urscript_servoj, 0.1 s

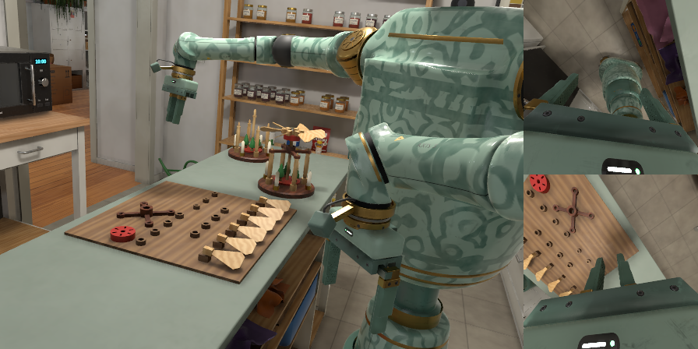R joints 43 88 -44 64 126 -92 -19, 371 -682 242, 20 7 -98, 36 -93 0, 23. L joints 86 45 -107 134 98 -93 119, 298 163 160, -1 0 -100, 0 -100 0, 110. Torso joints 419. Base. Camera 661 594 504, -40 -86 -30, -91 39 10
servoj([0.7555, 1.5329, -0.7664, 1.1241, 2.2049, -1.6000, -0.3354]) # right
rq_move(201) # right
servoj([1.4943, 0.7878, -1.8639, 2.3331, 1.7179, -1.6300, 2.0834]) # left
rq_move(0) # left
set_torso([0.419])
set_base([0.000, 0.000, 0.0000])

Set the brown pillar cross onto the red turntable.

servoj([0.7643, 1.5234, -0.7603, 1.1383, 2.1971, -1.6241, -0.3187]) # right
set_base([0.000, 0.000, -0.0001])
